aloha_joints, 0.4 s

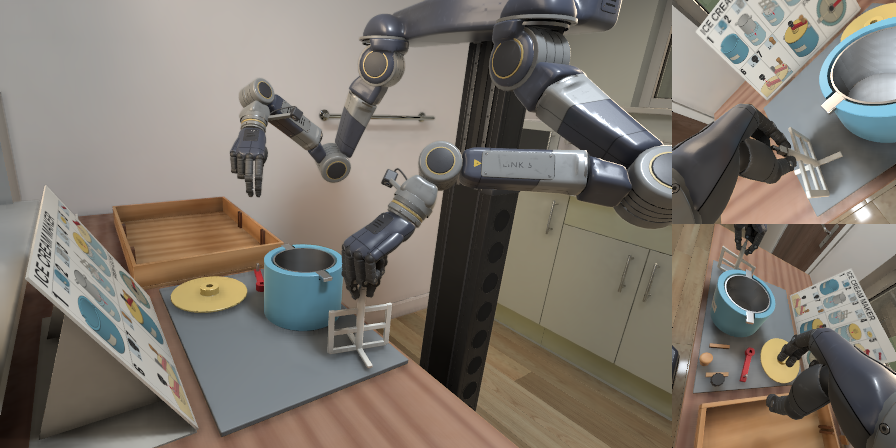R joints 56 29 -47 105 57 -100 -46, 429 -204 218, 0 1 -100, 50 87 0, 48, tips 15 15 125, 24 78 125, 6 78 126, -10 40 66, -21 39 60. L joints 84 53 -119 118 19 -59 45, 401 204 133, 0 1 -100, -99 14 0, 1, tips 15 -35 125, 16 -59 126, 7 -44 66, -10 -41 58, -21 -40 53. Torso joints 694. Base. Camera 772 688 445, -51 -80 -31, -85 52 5
[1.471, 0.922, -2.069, 2.068, 0.334, -1.033, 0.782, 0.01, 0.015, -0.035, 0.125, 0.016, -0.059, 0.126, 0.007, -0.044, 0.066, -0.010, -0.041, 0.058, -0.021, -0.040, 0.053, 0.969, 0.504, -0.817, 1.840, 0.988, -1.745, -0.806, 0.50, 0.015, 0.015, 0.125, 0.024, 0.078, 0.125, 0.006, 0.078, 0.126, -0.010, 0.040, 0.066, -0.021, 0.039, 0.060, 0.694, 0.000, 0.000, 0.000]

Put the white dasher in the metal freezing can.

[1.424, 1.174, -1.940, 2.136, 0.716, -0.905, 0.547, 0.01, 0.016, -0.045, 0.122, 0.018, -0.049, 0.123, 0.007, -0.044, 0.063, -0.011, -0.042, 0.056, -0.021, -0.041, 0.051, 0.967, 0.508, -0.815, 1.841, 0.991, -1.747, -0.800, 0.50, 0.015, 0.015, 0.125, 0.024, 0.078, 0.125, 0.006, 0.078, 0.126, -0.010, 0.040, 0.066, -0.021, 0.039, 0.060, 0.692, 0.000, 0.000, 0.000]
